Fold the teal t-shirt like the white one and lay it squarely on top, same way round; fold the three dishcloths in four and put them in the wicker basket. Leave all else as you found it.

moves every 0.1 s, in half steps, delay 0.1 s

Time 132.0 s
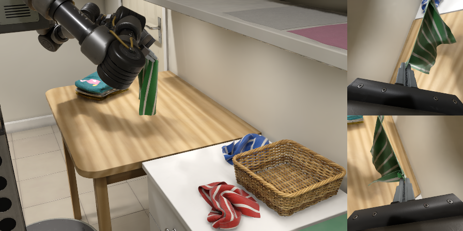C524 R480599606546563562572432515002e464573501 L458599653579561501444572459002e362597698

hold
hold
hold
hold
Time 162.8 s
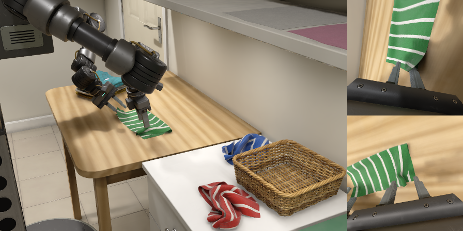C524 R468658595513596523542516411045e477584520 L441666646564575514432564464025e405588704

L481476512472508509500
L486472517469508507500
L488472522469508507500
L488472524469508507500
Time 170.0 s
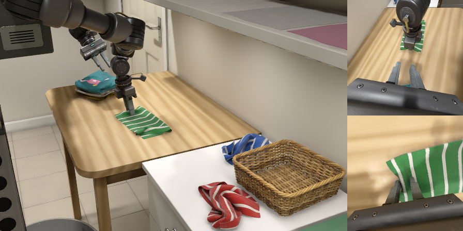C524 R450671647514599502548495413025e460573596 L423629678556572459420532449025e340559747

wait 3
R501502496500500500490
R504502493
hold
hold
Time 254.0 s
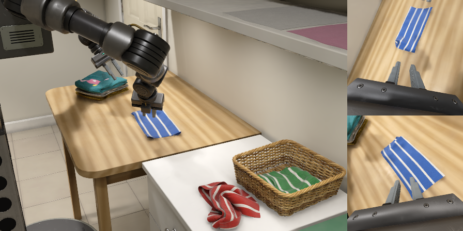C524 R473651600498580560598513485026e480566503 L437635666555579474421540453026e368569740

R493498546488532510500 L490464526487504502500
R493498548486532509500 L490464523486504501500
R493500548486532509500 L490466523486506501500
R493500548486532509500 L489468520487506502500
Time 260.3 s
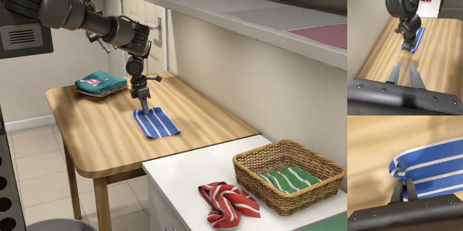C524 R467671646517599501533496406011e464576591 L431609680556572458420533450026e345550749

R501502499500500500494
hold
hold
hold
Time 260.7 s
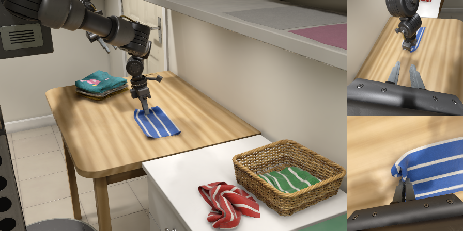C524 R467671645517599501532496405004e464576590 L431609680556572458420533450026e345550749

hold
R501492496503500500490
R501482493504500501500
R504470487509500503500
R504464484511500502500e540480460
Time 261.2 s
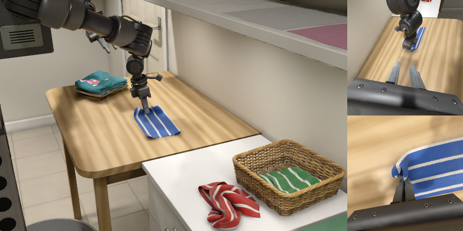C524 R467668644516599503532498405004e466575588 L431610680555572458420533450026e345550749

R508458480513498501500
R509458476513498501500
R510458471516498501500
R512460467517498499500
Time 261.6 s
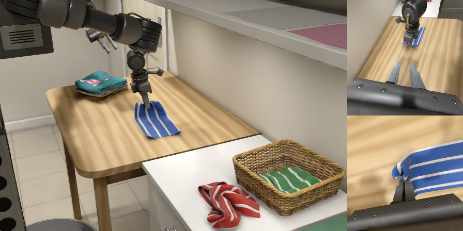C524 R469660640516598512533506406004e474571579 L431609680556572458420533450026e345550749

R513464466518498501500
R513470463517500502500
R514476461518498501500
R516480460520498502500
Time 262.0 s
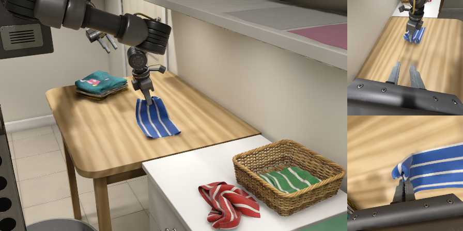C524 R471653633516596524534518408004e482569563 L431609680556572458420533450026e345550749

R515484457521498503500
R518486454523498505500
R517492453523498505500
R515496454523498505500
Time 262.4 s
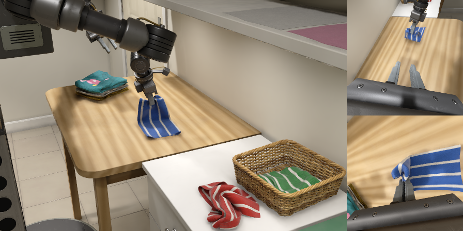C524 R475650624513592538535531412003e485570544 L431609680555572458420533450026e345550749

R515502454520496505500
R517506456520496505500
R517512456520498508500
R515516457520498508500
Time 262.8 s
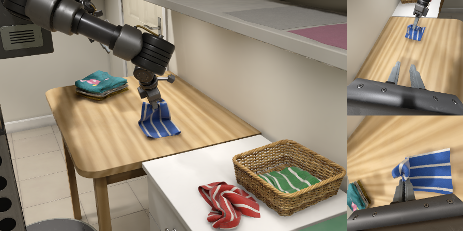C524 R478651615509586550535544418003e484572523 L431609680555572458420533450026e345550749

R516520460520498508500
R514522461519498506500
R513524463519498506500
R512526467516496507500
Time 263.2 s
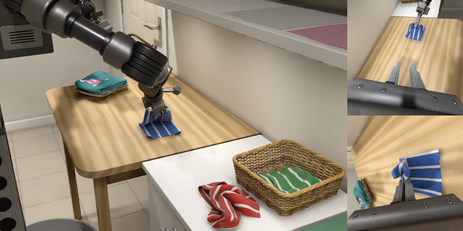C524 R481655607504579561534556424003e478575508 L431609680555572458420533450026e345550749

R509524476512498505500
R505518483510498504500
R503510491
hold
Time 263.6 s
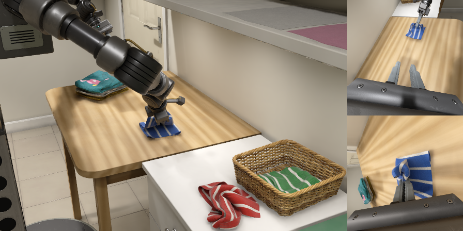C524 R482659603500574567533563430003e474577501 L431609680555572458420533450026e345550749

hold
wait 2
R503514494500500503500
R505526488503498506500
R507534484504498507500
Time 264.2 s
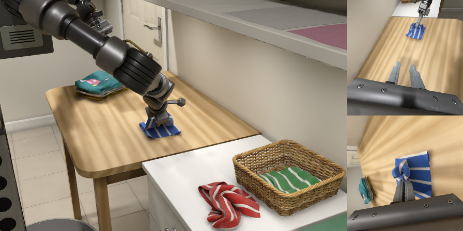C524 R483660602500574568533564430003e474578501 L431609680556572458420533450026e345550749

R507530484503498506500
R504520490
hold
R500502500
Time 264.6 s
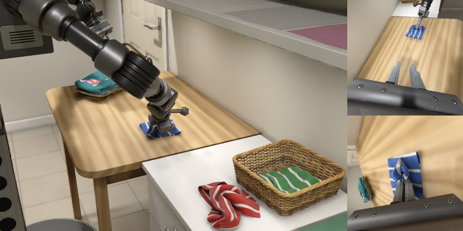C524 R484666599496572569531566432003e473580501 L431609680555572458420533450026e345550749

R500500500
hold
R500498500500500500529
R500496500
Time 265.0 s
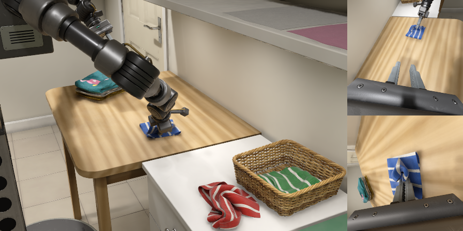C524 R484666599496572569531566432003e473580501 L431609680555572458420533450026e345550749

R500494500
R500492500
R500494500
R500496500
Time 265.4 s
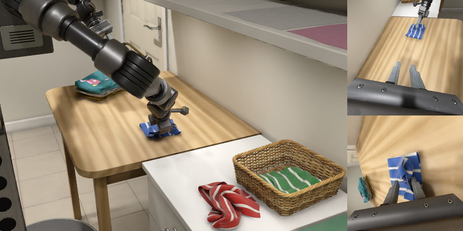C524 R484665599497573569531566432032e473580501 L431609680555572458420533450026e345550749

R500496500
hold
hold
hold
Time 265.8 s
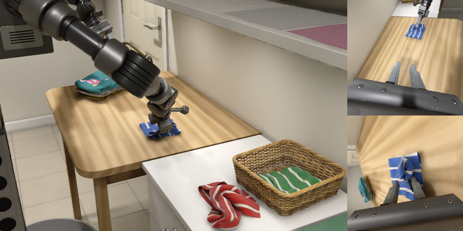C524 R484664599497572569531566432032e473579501 L431609680555572458420533450026e345550749

R501502493497500500500e506490500
R504502484491500497500
R506502476486502495500
R507502469484502493500
R510504460483502495500
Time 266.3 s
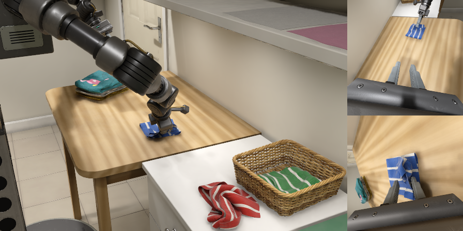C524 R485664597498576565532562429032e474577500 L431610680555572458420533450026e345550749

R513502457484502496500
R515502457486502495500
R513504457486502495500
R511504464487500496500
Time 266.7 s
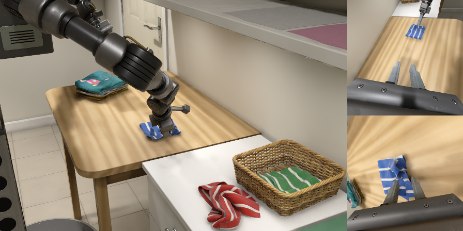C524 R487665589502582557533553422032e475574498 L431609680556572458420533450026e345550749

R512500470487500496500
R509492476
R505484483497502497500
R504474487
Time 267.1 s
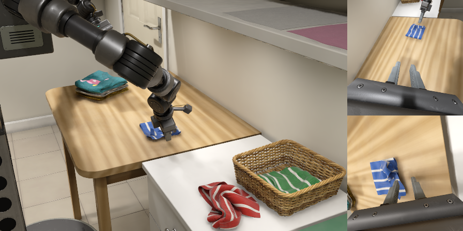C524 R489665582504587550534546418032e475571496 L431609680555572458420533450026e345550749

R503468491500500497500
R503468494
R501474499
R500486500
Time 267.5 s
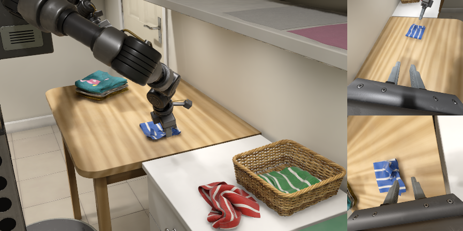C524 R490659580506587550534545418032e475568492 L431609680556572458420533450026e345550749

R500494500
hold
hold
hold
R500496506499502499481
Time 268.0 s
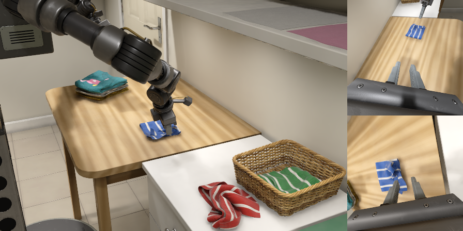C524 R490657580506587550534545418032e475567492 L431609680555572458420533450026e345550749

R501490514496502499500
R502484524491500497500
R501484528490500496500
R503486532487502496500
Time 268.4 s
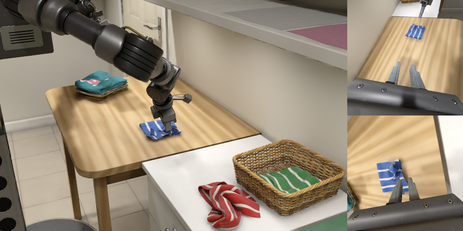C524 R490656582507588547534542416013e476566495 L431609680556572458420533450026e345550749

R503488532487502496500
R504490534486502495500
R503496532486502495500
R501500537484502496500e527492571
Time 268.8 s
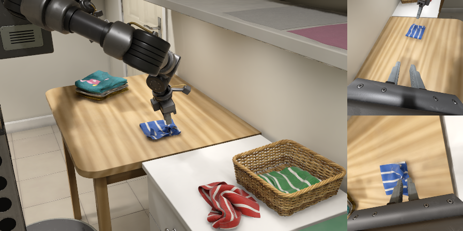C524 R491653589510591539534534412013e481565504 L431609680555572458420533450026e345550749

R501504537481502496500
R501510537480502495500
R501518531480502495500
R504524520484502496500
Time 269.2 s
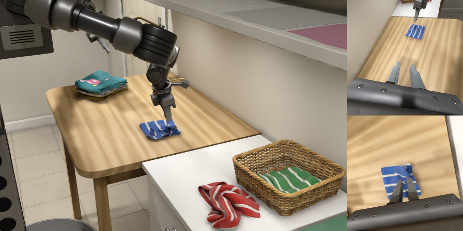C524 R491654596513595528534522409013e486565519 L431609680555572458420533450026e345550749

R504528507489500498500
R507534496
R508538491
R510538493
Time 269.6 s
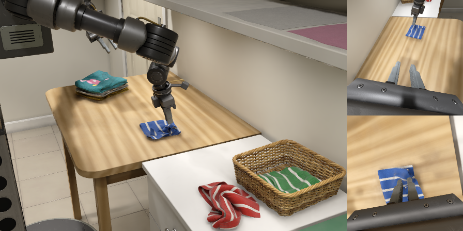C524 R492660599515597520534514407013e486567528 L431610680556572458420533450026e345550749

R507534496
R506528497
R504520498
hold
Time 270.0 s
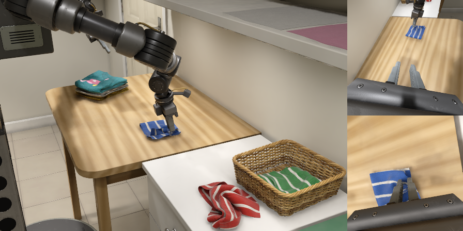C524 R494667597515597520534514407013e485571528 L431609680555572458420533450026e345550749

R501504499
hold
hold
hold
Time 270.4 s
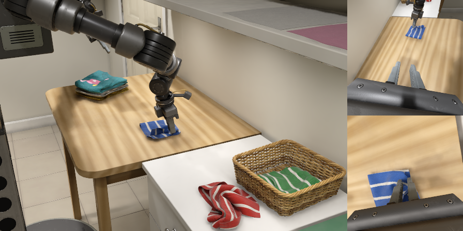C524 R494668597515597520534514407013e484572528 L431609680555572458420533450026e345550749

hold
R499504501
R499506501
R500506500
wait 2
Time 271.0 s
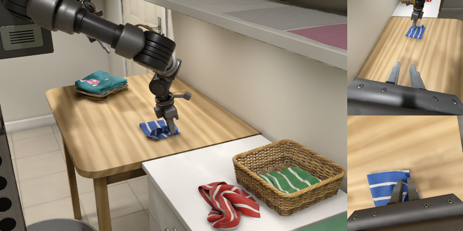C524 R494669597515597520534514407013e484572528 L431609680555572458420533450026e345550749

hold
R497496497
R494492495
R490490493
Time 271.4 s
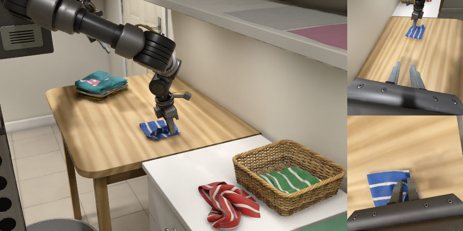C524 R494668597515597520534514407013e484572528 L431609680555572458420533450026e345550749

R486490492
R481494491
R477498490
R474502490
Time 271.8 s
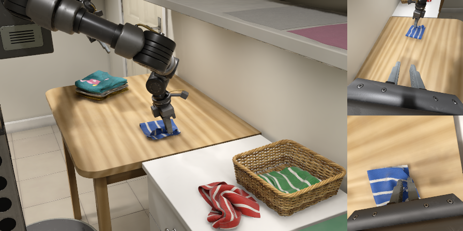C524 R491667595515597520534514407013e484571526 L431609680555572458420533450026e345550749

R474502490
R474502490
R473502488
R474502487
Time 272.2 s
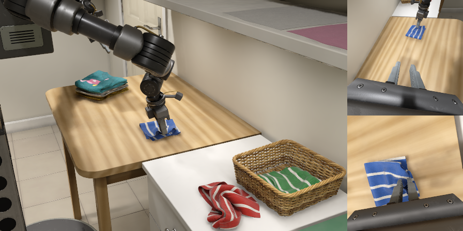C524 R486667593515597520534514407013e484572524 L431609680555572458420533450026e345550749

R476504488
R477504490
R478504491
R483504492
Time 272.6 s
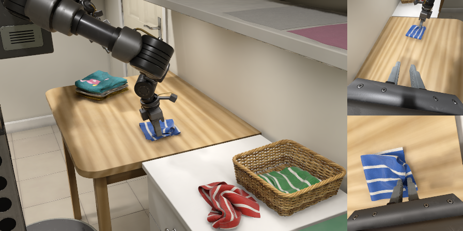C524 R481668591515597520534514407013e483574522 L431609680555572458420533450026e345550749

R488504495
R493502496
hold
hold
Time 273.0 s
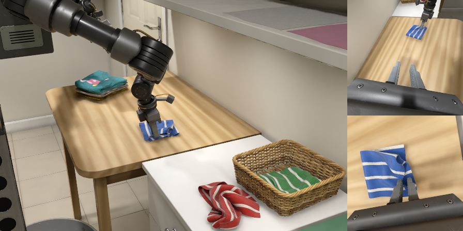C524 R479668590515597520534514407013e482575520 L431609680555572458420533450026e345550749

hold
R500490500
R501478501
R502466504
R503462506
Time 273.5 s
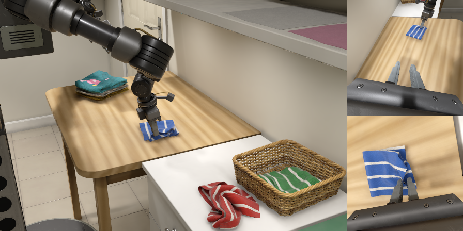C524 R479666590515597520534514407013e482573520 L431609680555572458420533450026e345550749

R502474504
R501490501
hold
hold
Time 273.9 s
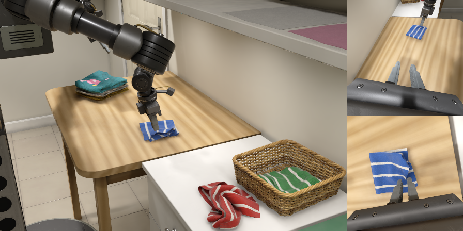C524 R479662591515597520534514407013e484571521 L431610680556572458420533450026e345550749

hold
R499488513497500497533e508490524
R500478527496502493500e513484545
R500474544494502492500
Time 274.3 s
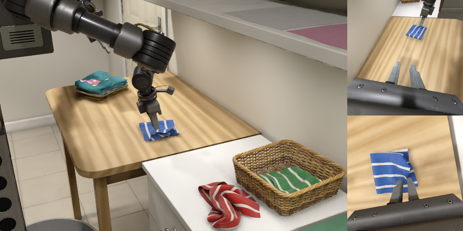C524 R479660592516597519534513407020e484570522 L431609680555572458420533450026e345550749

R499480551494502492500
R498486555494500492500
R498492552494500492500
R499498551491502492500
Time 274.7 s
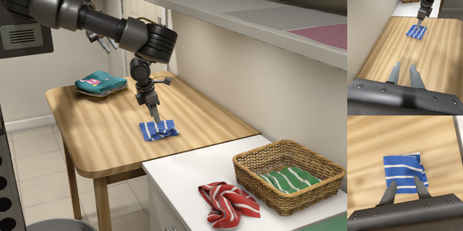C524 R479657602522596515534507406046e486568536 L431610680555572458420533450026e345550749

R498502550491502492500
R496504548491502495500e493488584
R497506544491502495500e493480581
R500506535494502495500e491486565
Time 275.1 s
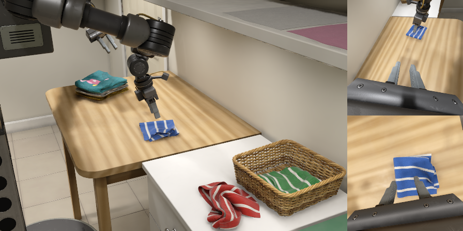C524 R479657612526596509533500405046e485568552 L431610680555572458420533450026e345550749

R498506526496500496500 L500498500
R499502513497500497500
hold
R500500500
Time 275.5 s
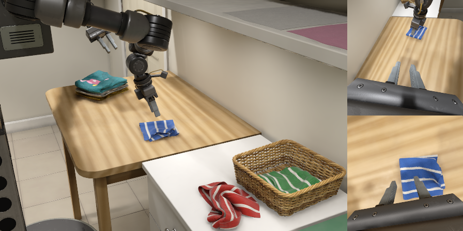C524 R478658617529595506532496405046e483566562 L431609680555572458420533450026e345550749

hold
hold
R500506497500502500500
R498514496497506500500
R498522493494512500500
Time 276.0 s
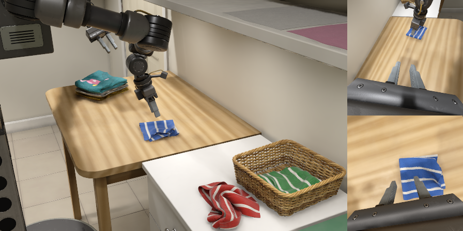C524 R478659616529595506531496405046e483566563 L431609680556572458420533450026e345550749

R498524496493514499500e487504532
R498530496493514499500e487500534
R500532497494512500500e487504529
R500532497496508502500
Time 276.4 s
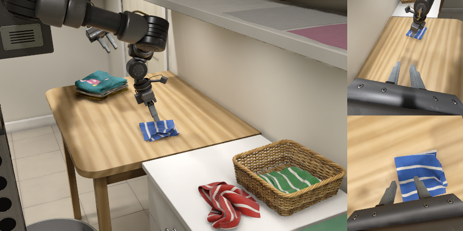C524 R478664616530595499523492403046e481568568 L431609680556572458420533450026e345550749

R501528499
R501522499
R500516500
hold
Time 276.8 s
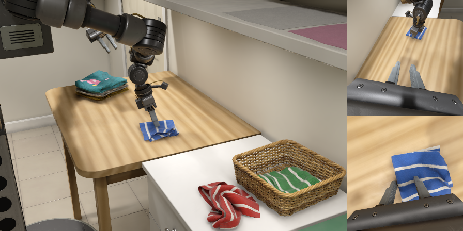C524 R478669615529596497520491403046e479571570 L431609680555572458420533450026e345550749

R499504501
R500502500
hold
hold
R500502494500500500489
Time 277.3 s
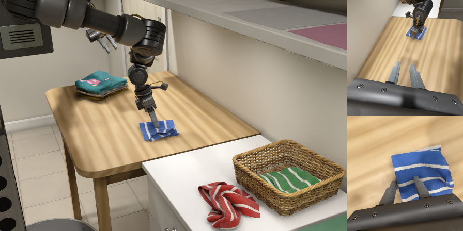C524 R478670615529596497520491403046e478571570 L431609680556572458420533450026e345550749

R501502490
R501502490
R503500494500500500497
R501500499500500500490
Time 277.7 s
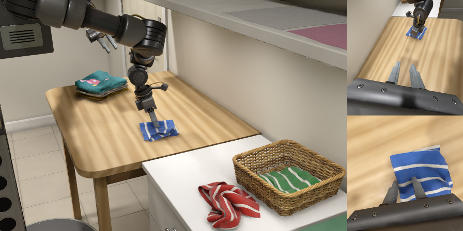C524 R478670614529596497520491402035e479571569 L431609680556572458420533450026e345550749

hold
R500500500500500500509
hold
hold
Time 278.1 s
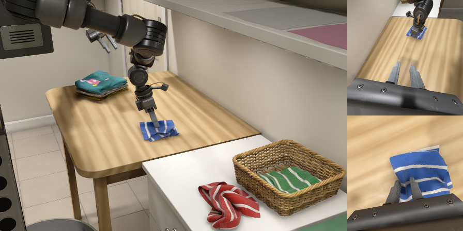C524 R478670614529596497520491402025e479571568 L431609680555572458420533450026e345550749

hold
hold
R500500494500500500490
R501500490
